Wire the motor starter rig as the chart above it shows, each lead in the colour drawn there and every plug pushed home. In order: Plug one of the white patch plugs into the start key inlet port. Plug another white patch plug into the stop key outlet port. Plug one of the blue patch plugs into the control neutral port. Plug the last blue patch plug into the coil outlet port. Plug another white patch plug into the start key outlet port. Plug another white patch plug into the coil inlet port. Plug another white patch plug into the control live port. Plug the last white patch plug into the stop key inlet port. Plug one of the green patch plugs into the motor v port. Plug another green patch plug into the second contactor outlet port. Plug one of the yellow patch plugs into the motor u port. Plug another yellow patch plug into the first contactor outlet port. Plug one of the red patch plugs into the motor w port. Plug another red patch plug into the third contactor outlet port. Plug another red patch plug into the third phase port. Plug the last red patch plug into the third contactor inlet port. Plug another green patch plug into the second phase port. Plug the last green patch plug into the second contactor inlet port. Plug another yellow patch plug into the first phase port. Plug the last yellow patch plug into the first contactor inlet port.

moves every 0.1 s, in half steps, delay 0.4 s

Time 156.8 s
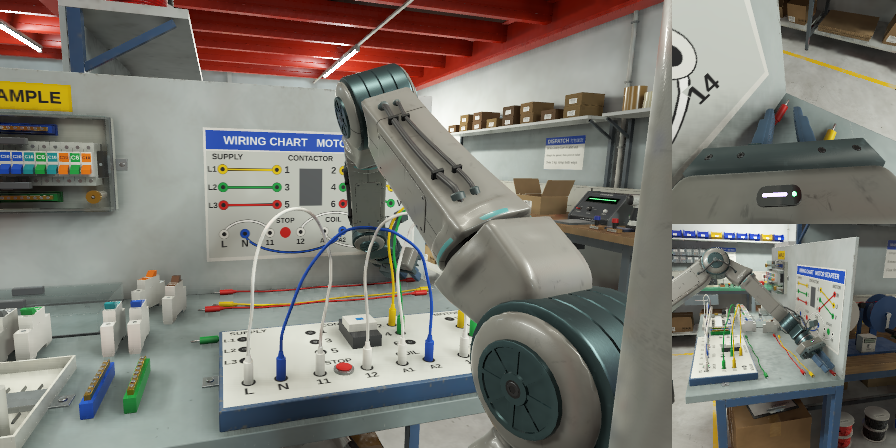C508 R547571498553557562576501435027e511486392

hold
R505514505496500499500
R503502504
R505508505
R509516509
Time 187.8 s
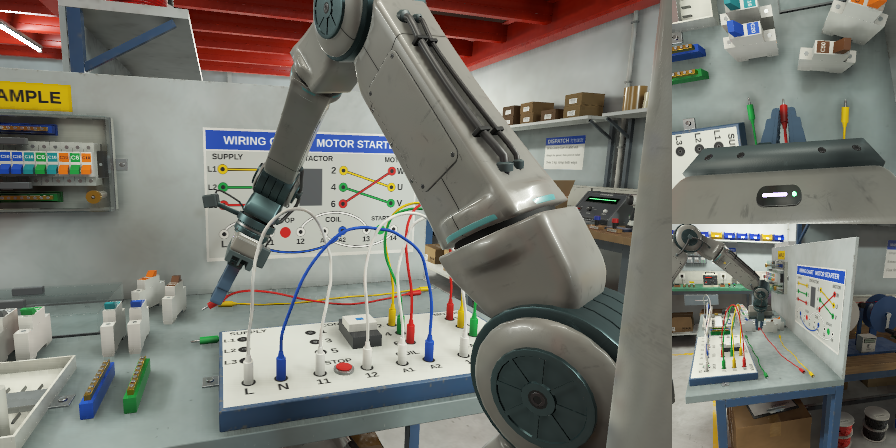C508 R446563421459591491479500598010e505465364

R543490412512502433500
R542492417511504438500
R541496423511504442500e455518446
R535500438509502452500
R527504451506500463500
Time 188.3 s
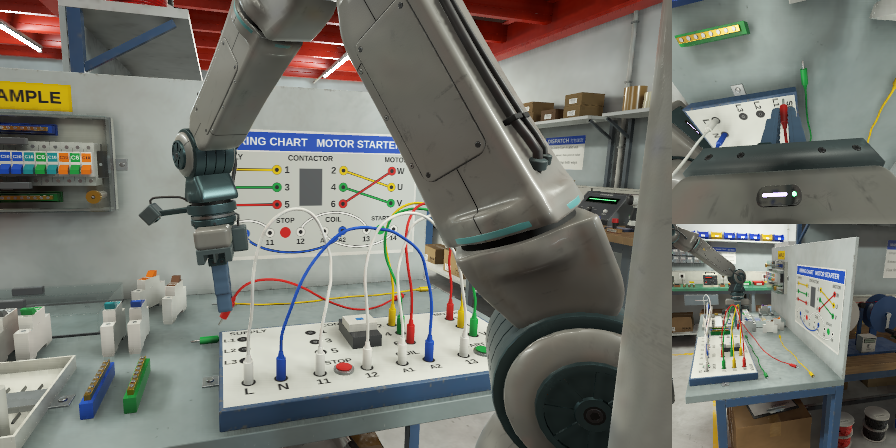C508 R457558397515599503481500598010e500458339

R518512473503500479500
R506516489
R502512498
hold
R500500500
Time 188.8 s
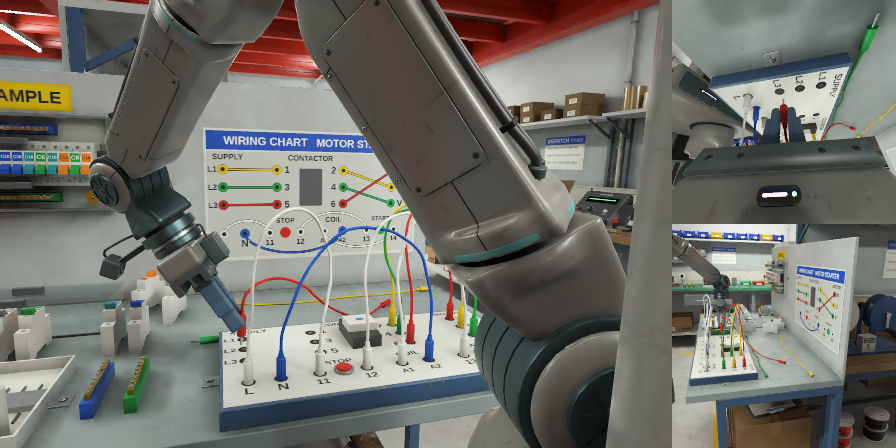C508 R466558381554583510483500599010e491462327

hold
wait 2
R500502502500500498500
R500506502
R500510502500500498500
R502512500500500498500
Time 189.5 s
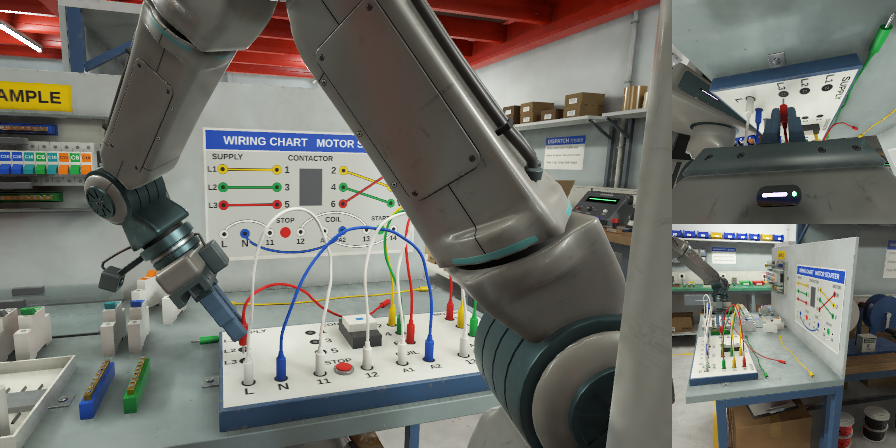C508 R466560380555583510483500599010e489463327

R504510501
R506508501
R506506501
R502506502
R502510500
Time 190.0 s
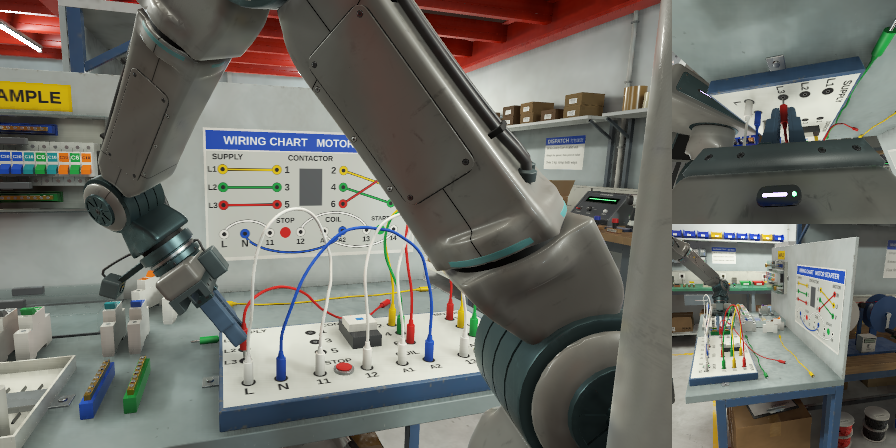C508 R467562380557582510483500599010e487464327

R502514500
R502512500
R500514500
R500514500
R500516500
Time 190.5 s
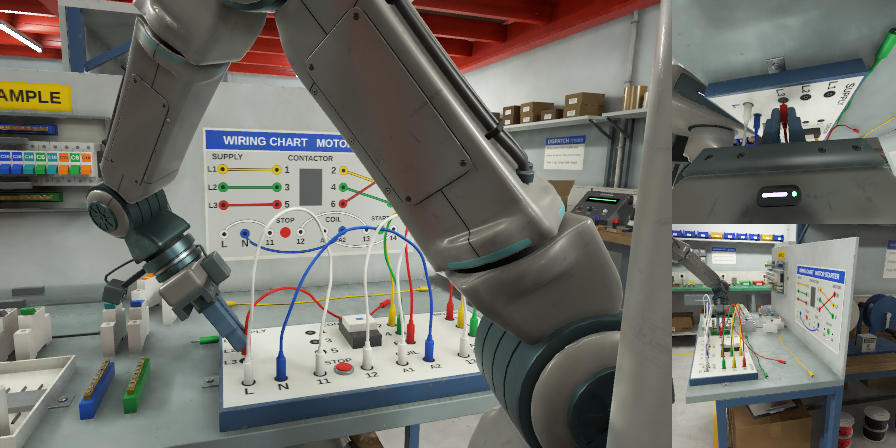C508 R467564380557582509483500599010e486465327

R502518500
R502516500
hold
hold
R502510500
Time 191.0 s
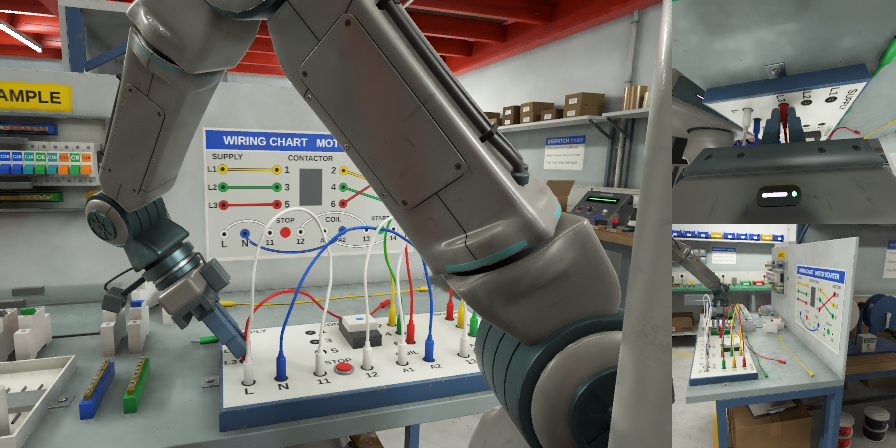C508 R467566380557581510483500599010e485466327

R502506500
R502504500
hold
hold
R500500500500500500500
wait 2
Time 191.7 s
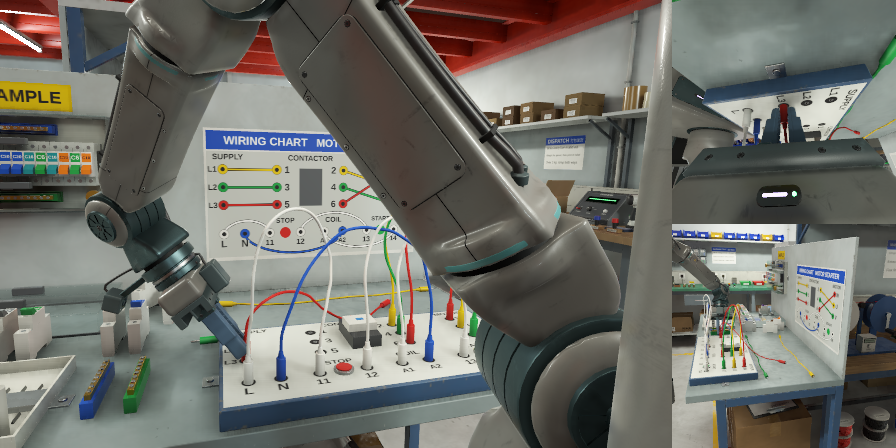C508 R467566380557581510483500599010e485466327

hold
R500500500500500500511
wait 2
R494492499
R488482498
R479470497
R473460496
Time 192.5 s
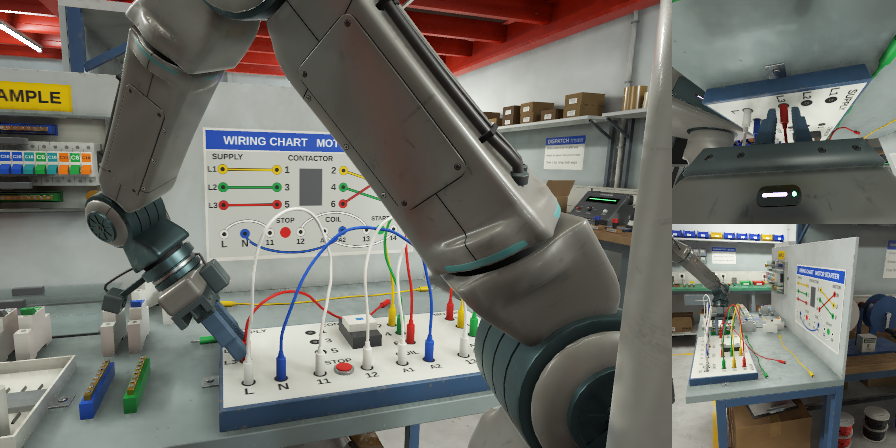C508 R467566380557581510483500599021e485466327

R467454495
R465452495
R470456505499490504500
R480462515496478511500
R492470526495466517500
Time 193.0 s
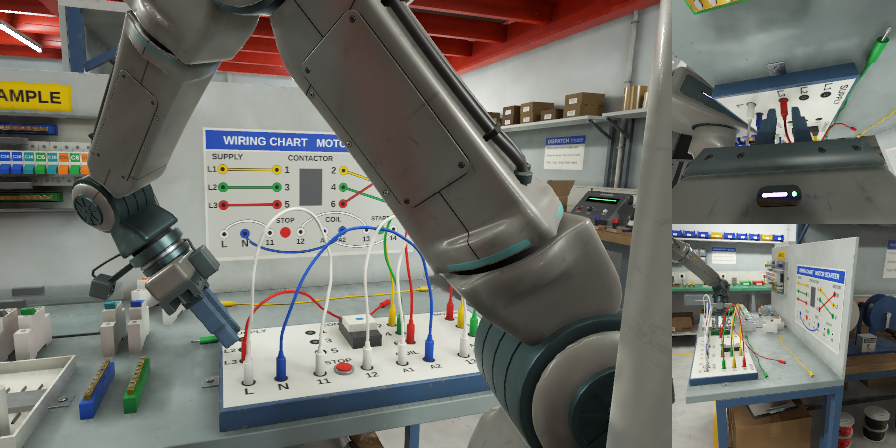C508 R463560380557581510483500599021e486465327

R499476533491456522500
R506482538488448524500
R513484543484442527500
R519488546482438525500
R525492547477434524500
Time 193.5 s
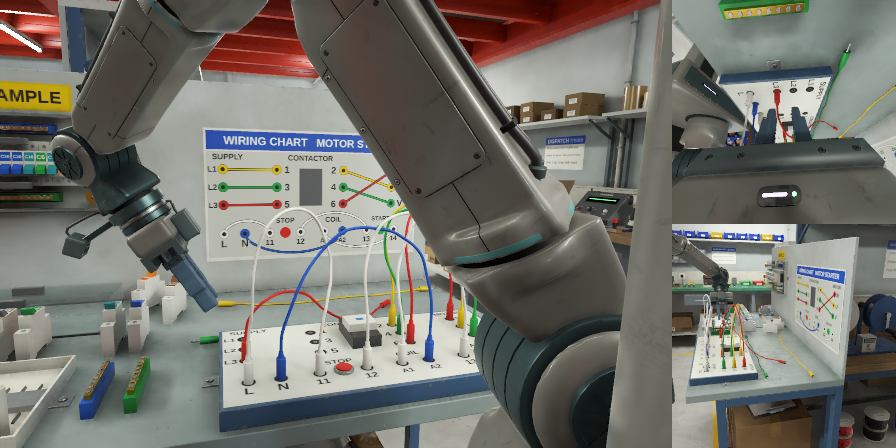C508 R456550382549586516469501595021e491461326

R529496546475432520500
R534498547474432518500
R538500547474430512500
R544504548473430508500
R546506548470428505500
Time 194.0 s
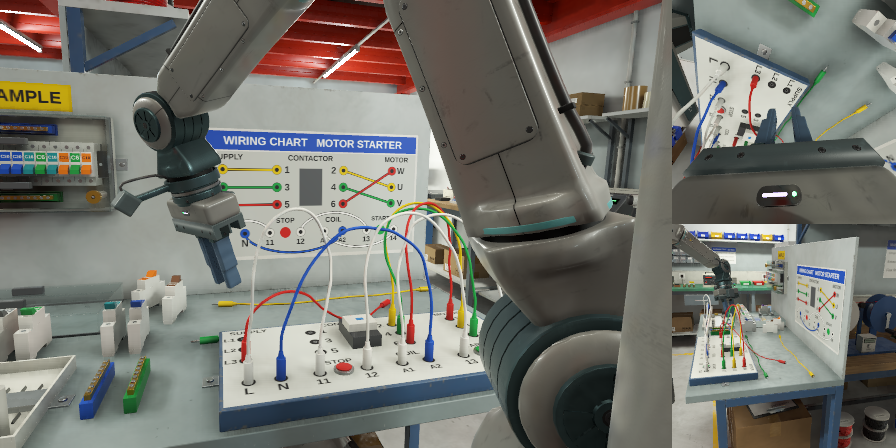C508 R460546393518596520424501565021e511452331

R550506549470424503500
R552508549471422498500
R554510550471420494500
R557510552472418488500
R559512554473416484500e465538564
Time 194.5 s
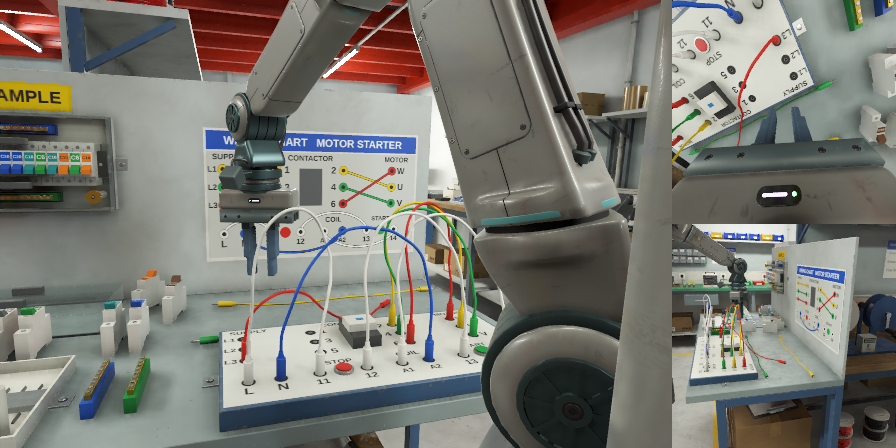C508 R471546406501600501400501507021e517452340

R559514552475414480500
R559514552478414477500
R559514552484414474500
R558516550487414472500
R556518548493414469500
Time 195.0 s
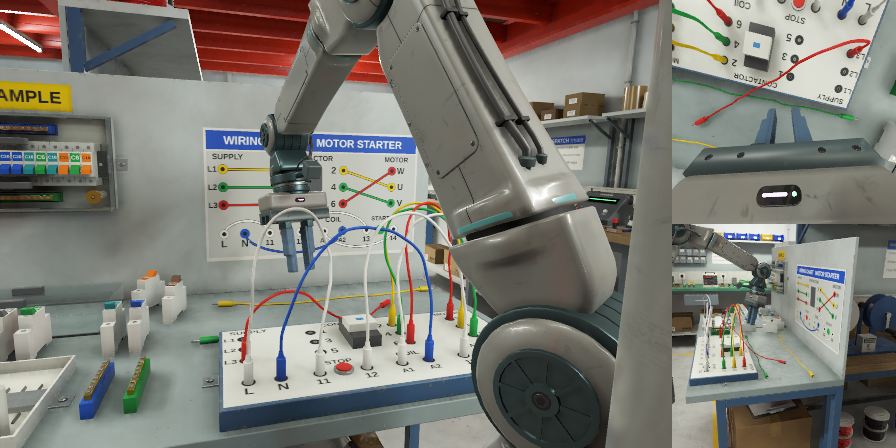C508 R486548420516597480422501438021e510460357

R554518546499414468500
R551518543504416471500
R549520541506420473500
R549520539510424474500
R544520536513428478500
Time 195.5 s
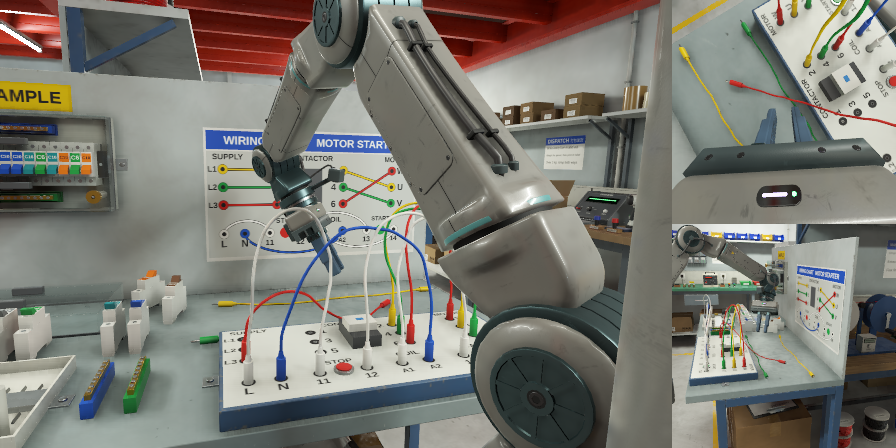C508 R501553433552585494489500401021e505466365

R539520530513434482500
R535522527514442486500
R530524522513452490500
R523524517509462495500
R516524512506478497500
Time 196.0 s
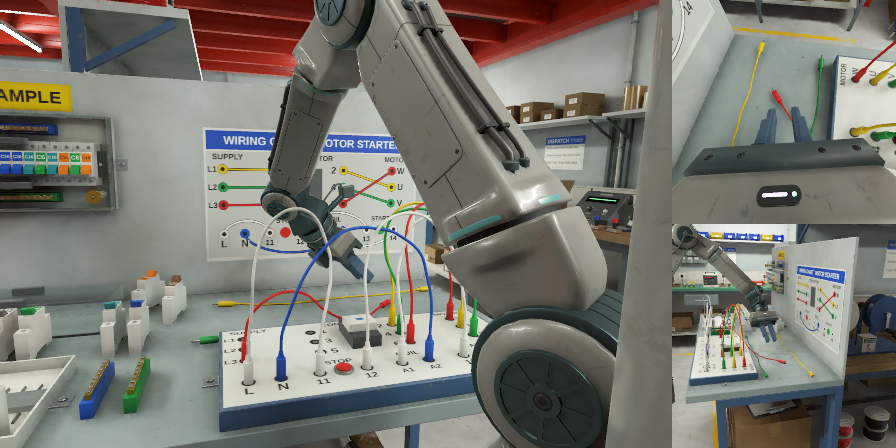C508 R514558444561568541556500417021e506462359

R509520509502492500500
R505512505
hold
hold
hold
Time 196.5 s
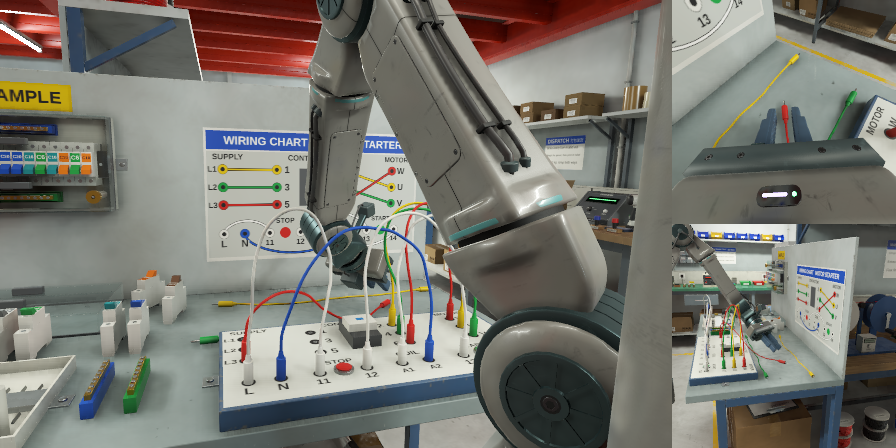C508 R522564450545558568583500445021e506461357

R503510508
R506520515e480518517
R511528519500502500500
R511532517
R510528511
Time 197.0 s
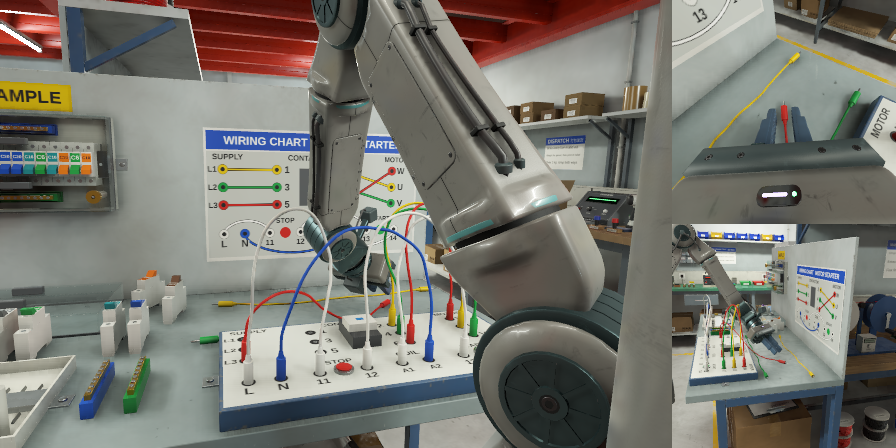C508 R522565451545558568584500445021e505462358

R505522505
R500514500
R500508500
hold
hold
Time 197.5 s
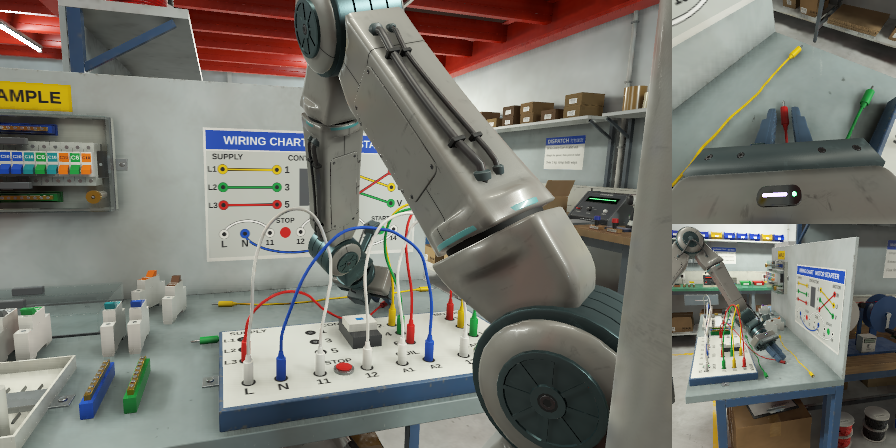C508 R524573455545558568583500445021e500467364

R500504500500500500479
hold
hold
hold
R502502500
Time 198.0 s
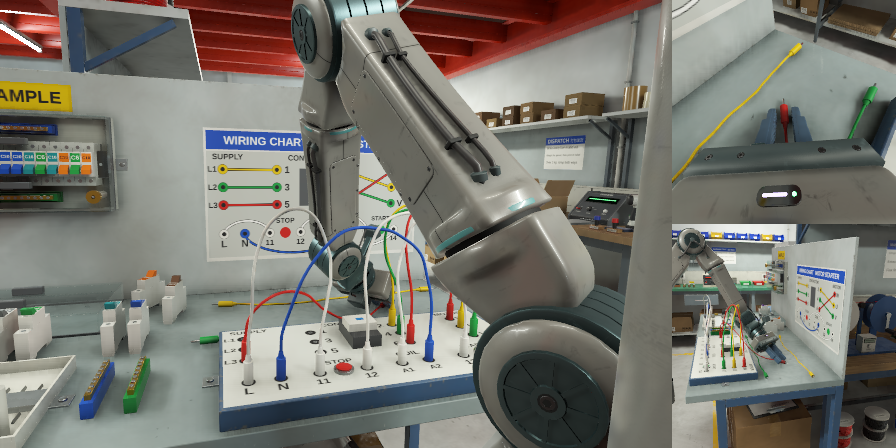C508 R524574455545557568583500445021e499468365

R502492500
R502482500496500501500
R498474500489502506500
R492476501478504516500
R488478502469506523500
R486478500464504526500
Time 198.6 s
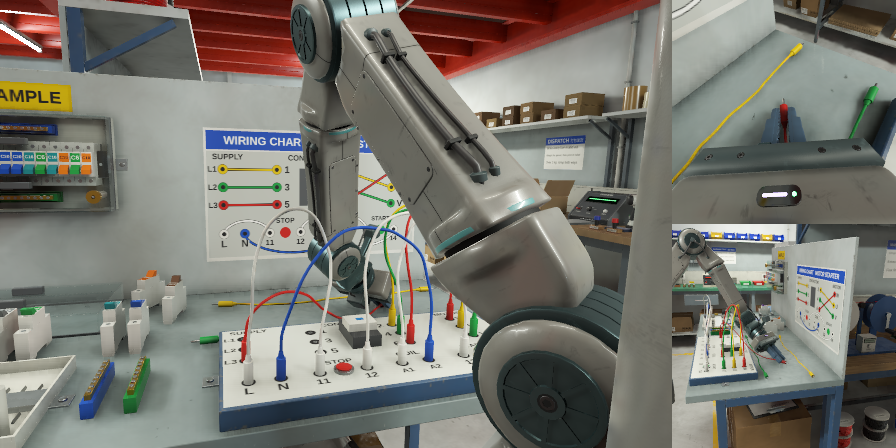C508 R524573455545557568583500445010e499468365

R485478494460502528500
R482482491458500531500
R480484487456498531500
R477486483453496534500
R476486477447494537500
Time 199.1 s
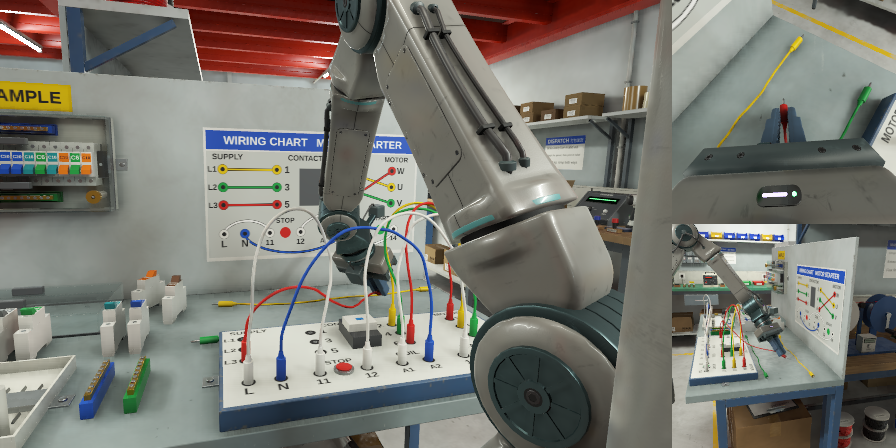C508 R522567455538576553581500442010e513461364

R476488473443492539500
R470488466441490539500
R467488459441488537500
R464486449442488533500
R462488439448488528500
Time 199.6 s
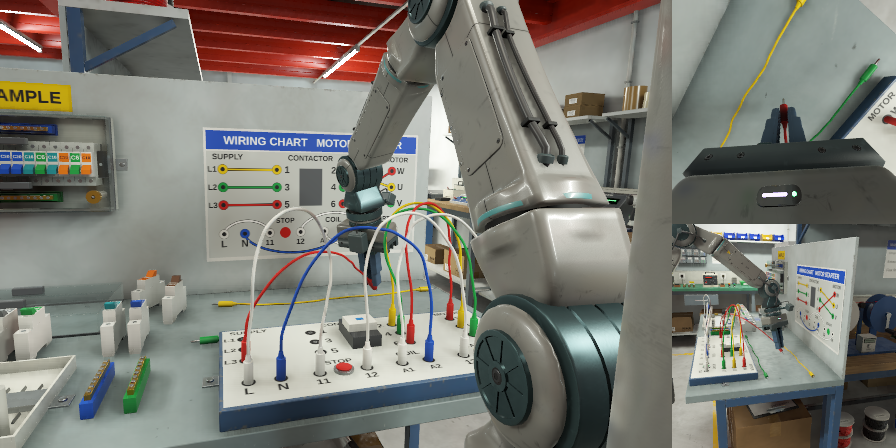C508 R517563451512598516583500444010e533460370

R456488424457488523500
R452488410466488515500
R452490400475488510500
R453492396483490507500
R459492393488494504500
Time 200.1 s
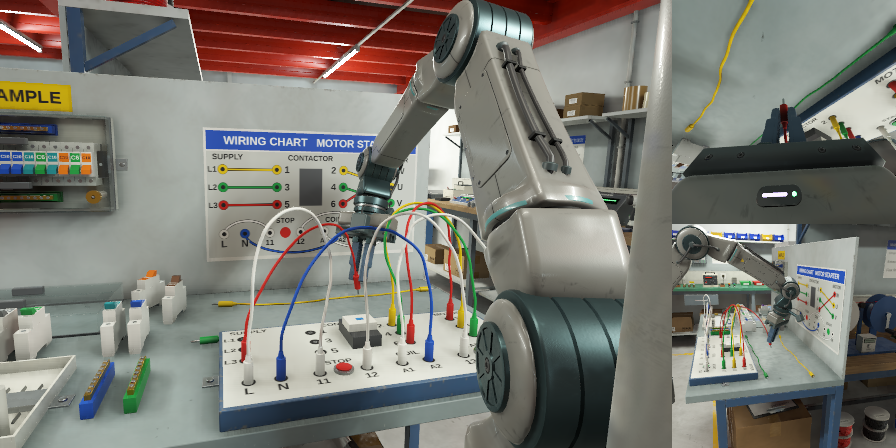C508 R508559440482592467588500453010e542469383

R467494394494496503500e485460442
R480500398
R489504403502502500500
R499508417502504498500
R504510435502504498500
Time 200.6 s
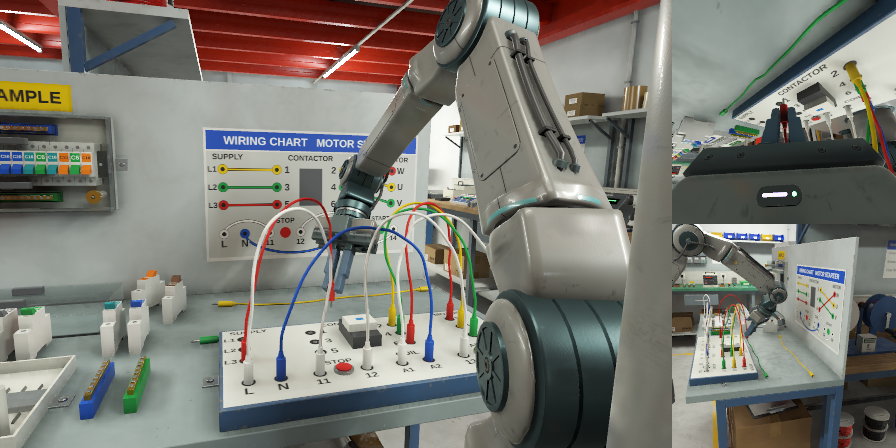C508 R496556414477581446592500461010e541464377

R503514465
R500516488
R500510500500500500500
hold
hold
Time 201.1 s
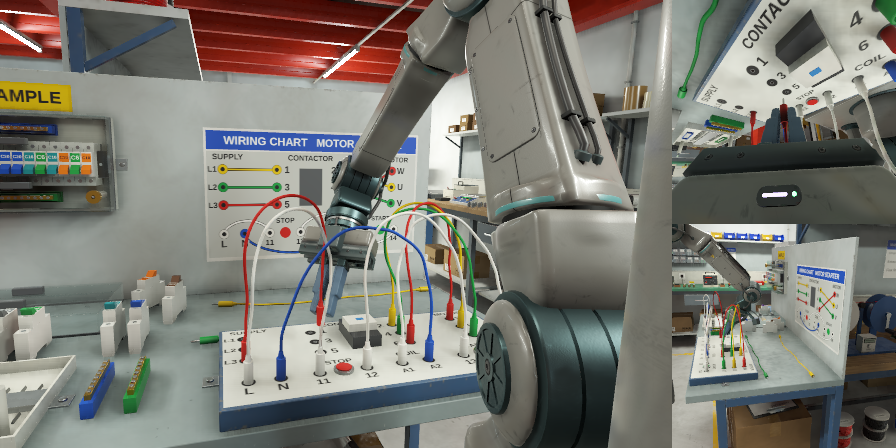C508 R493558390477582447592500460010e539455362

R500500500
hold
hold
hold
hold
